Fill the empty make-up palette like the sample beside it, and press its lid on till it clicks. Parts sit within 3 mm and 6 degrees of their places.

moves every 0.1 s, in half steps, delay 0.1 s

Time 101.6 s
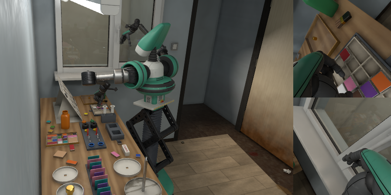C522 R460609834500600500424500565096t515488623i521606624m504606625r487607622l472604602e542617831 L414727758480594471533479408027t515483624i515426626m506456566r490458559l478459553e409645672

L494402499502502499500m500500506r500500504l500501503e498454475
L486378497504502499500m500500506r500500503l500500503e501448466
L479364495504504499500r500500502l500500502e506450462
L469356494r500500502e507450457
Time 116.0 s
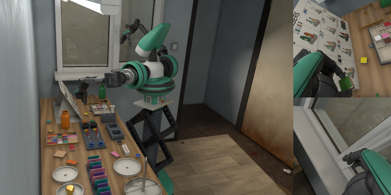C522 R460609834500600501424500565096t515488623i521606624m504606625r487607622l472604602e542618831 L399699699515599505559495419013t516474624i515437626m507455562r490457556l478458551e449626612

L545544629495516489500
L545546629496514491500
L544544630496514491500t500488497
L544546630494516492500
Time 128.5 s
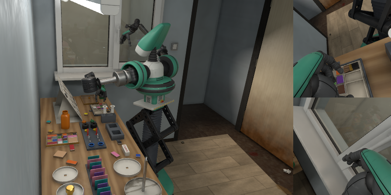C522 R460609834500600500424500565096t515488623i521606624m504606625r487607622l472604602e542617831 L416704731493599490422489438032t515486625i515421625m506456574r490460565l479461558e418644641

L402410436506458501500
L403410438506458501500
L403412438507460503500
L401410439505460504500
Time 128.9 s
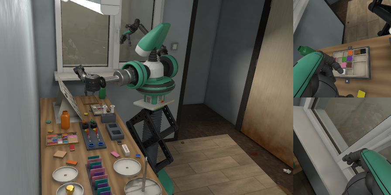C522 R460609834500600500424500565096t515488623i521606624m504606625r487607622l472604602e542617831 L396686718495600494443492418032t515485625i515421625m506456574r490459566l478461559e425637631

L402412436503460505500
L400412437503460505500
L399418435504460507500
L390434434506460506500
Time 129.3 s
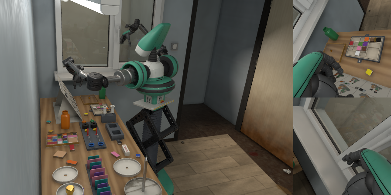C522 R460609834500600500424500565096t515488623i521606624m504606625r487607622l472604602e542617831 L376668705494600496468494405032t515485625i515421625m506456574r490459566l478461559e426635629

L383456429504458507500
L379486427504458507500
L383514429504460509500
L404560437504462509500
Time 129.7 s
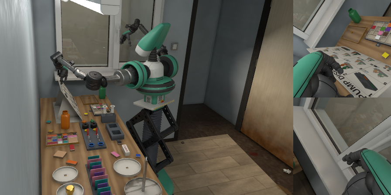C522 R460609834500600501424500565096t515488623i521606624m504606625r487607622l472604602e542617831 L353661691491600498497498400032t515485625i515421625m506456574r490459566l478461559e424635632

L430600446501464509500
L458630456500468507500
L476644468501474504500
L490650478499484503500
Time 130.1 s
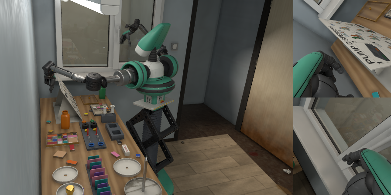C522 R460609834500600501424500565096t515488623i521606624m504606625r487607622l472604602e542617831 L340681681487599497520500402031t515485625i515421625m506456574r490459566l478461559e426637629

L496650486
L501636494500502500500e490522514
L503616501502506499500e484522523
L502586503502506499500
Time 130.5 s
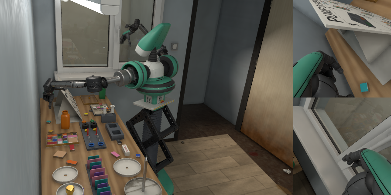C522 R460609834500600501424500565096t515488623i521606624m504606625r487607622l472604602e542617831 L339709678488599497524500403031t515485625i515421625m506456574r490459566l478461559e424641632

L503564505500506500500
L502540503
L501522502
L500510500
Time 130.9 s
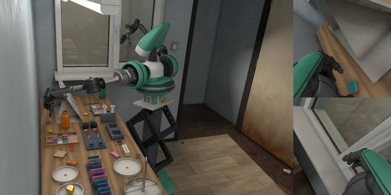C522 R460609834500600501424500565096t515488623i521606624m504606625r487607622l472604602e542617831 L339720679488599498521500402031t515485625i515421625m506456574r490459566l478461559e422644635

hold
hold
hold
L496508501
L489518502
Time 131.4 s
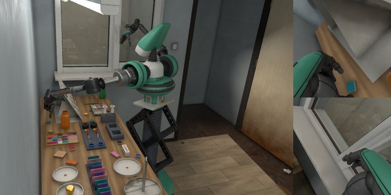C522 R460609834500600501424500565096t515488623i521606624m504606625r487607622l472604602e542617831 L339721679488599498521500402031t515485625i515421625m506456574r490459566l478461559e422645635

L482532505499496498500
L476536504499492498500
L481530503
L487518502
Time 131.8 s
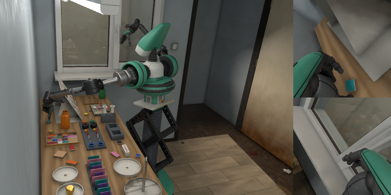C522 R460609834500600501424500565096t515488623i521606624m504606625r487607622l472604602e542617831 L335728680489599497524500403031t515485625i515421625m506456574r490459566l478461559e419650642

hold
L498502501
hold
hold
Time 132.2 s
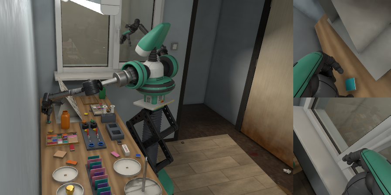C522 R460609834500600501424500565096t515488623i521606624m504606625r487607622l472604602e542617831 L334729680489599497524500403031t515485625i515421625m506456574r490459566l478461559e418651643

hold
L500512500t500495500i500505500
L500522500
L500528500501498502500t500495500i500505500
L498524501t500495500i500505500
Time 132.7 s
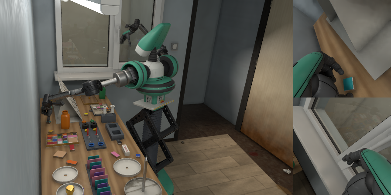C522 R460609834500600501424500565096t515488623i521606624m504606625r487607622l472604602e542617831 L334733680488599497525500403025t515481625i515426625m506456574r490459566l478461559e418653645

L501516502i500505500
L501508502t500496500i500505500
Lt500495500i500505500
Lt500495500i500505500
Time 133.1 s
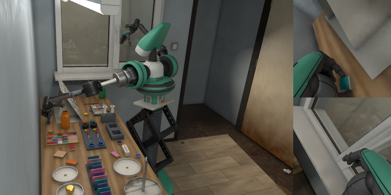C522 R460609834500600501424500565096t515488623i521606624m504606625r487607622l472604602e542617831 L334735680488599497525500403017t515476625i515431625m506456574r490459566l478461559e418654646

Lt500495500i500505500
Lt499498499i500502499
Lt500494498i501506498m500500499r500500499l500500499
Lt500489497i501510497m500500497r500500497l501500497
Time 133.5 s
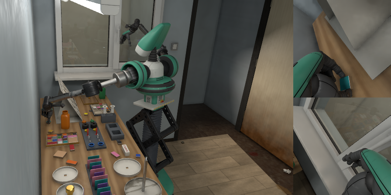C522 R460609834500600501424500565096t515488623i521606624m504606625r487607622l472604602e542617831 L334735680488599497525500403015t515474624i515433625m507456574r490459566l478461559e418654646

Lt501488497i502511497
Lm500500497r500500497l501499497
Lm500500497r500500497l501499498
Lm500500497l501499498
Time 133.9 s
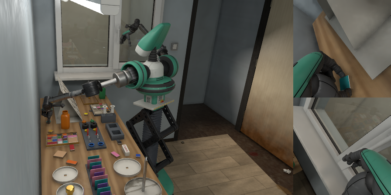C522 R460609834500600501424500565096t515488623i521606624m504606625r487607622l472604602e542617831 L334735680488599497525500403013t515473624i516434625m507456570r490459562l479460555e418654646

Lm500500497r500500497l500500498
L500496500
L500492500t501490498m500500497r500499497l500500498
L502484499
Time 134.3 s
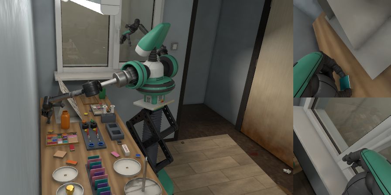C522 R460609834500600501424500565096t515488623i521606624m504606625r487607622l472604602e542617831 L334735680488599497525500403013t516473624i516434625m507456567r490459559l479460553e418654645

L503478498m500500497r500499498l500499498
L508468494
L518460491501502502500m500499498r499499498l500499499
L528446477504502502500
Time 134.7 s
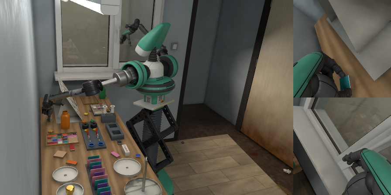C522 R460609834500600500424500565096t515488623i521606624m504606625r487607622l472604602e542617831 L335729679487599497525501403013t516473624i516434625m507456564r490458557l478459551e420650640

L536426461507504503500
L545408445508504502500
L554398437510506501500
L569398444512508499500e570434429
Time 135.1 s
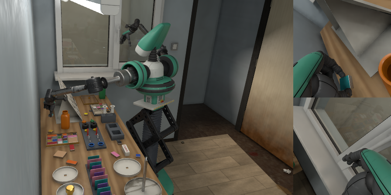C522 R460609834500600500424500565096t515488623i521606624m504606625r487607622l472604602e542617831 L344712670485599502522506403013t516473624i516434625m507455563r490458556l478459551e429638626

L581400460510510501500e579440435
L598414487510510501500e588442441
L612432516507510500500
L618452546506508501500
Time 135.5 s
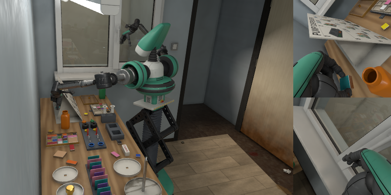C522 R460609834500600501424500565096t515488623i521606624m504606625r487607622l472604602e542617831 L362695666484598509515512402013t516473624i516434625m507455563r490458556l478459551e446626614

L613466568506508501500
L601478589504506499500
L581486607502506499500
L563496619502506499500
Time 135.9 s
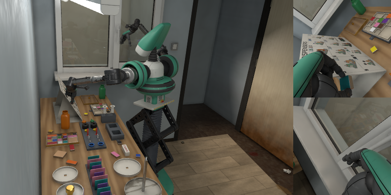C522 R460609834500600501424500565096t515488623i521606624m504606625r487607622l472604602e542617831 L382690683483598511511513402013t516473624i516434625m507455563r490458556l478459551e456619610

L549506626503506501500
L539516630503506501500
L533520632503506501500
L532522630503506501500
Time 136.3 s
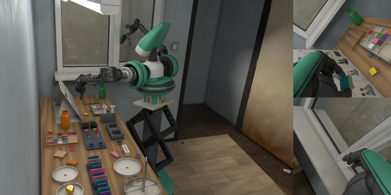C522 R460609834500600501424500565096t515488623i521606624m504606625r487607622l472604602e542617831 L391692708484598513507514401013t516473624i516434625m507455563r490458556l478459551e445619616

L530522631503506501500
L530522631503506501500
L529522632
L528524631501504502500
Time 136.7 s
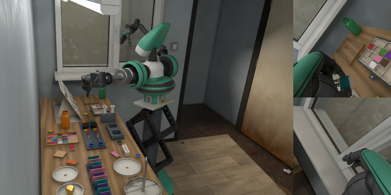C522 R460609834500600501424500565096t515488623i521606624m504606625r487607622l472604602e542617831 L397697735485598515503516401013t516473624i516434625m507455563r490458556l478459551e429636626

L528526631502504503500
L525526623502504503500
L523528610501504502500
L518530584501504502500
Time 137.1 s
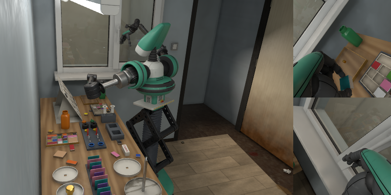C522 R460609834500600501424500565096t515488623i521606624m504606625r487607622l472604602e542617831 L403702759485597517500517401013t516473624i516434625m507455563r490458556l478459551e420658644

L513532559
L508528533
L503522515
L502514503
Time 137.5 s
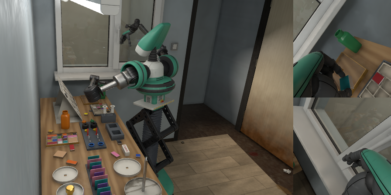C522 R460609834500600501424500565096t515488623i521606624m504606625r487607622l472604602e542617831 L405708768485597517499517402013t516473624i516434625m507455563r490458556l478459551e419665652

L500508500
hold
L499500498
hold
hold
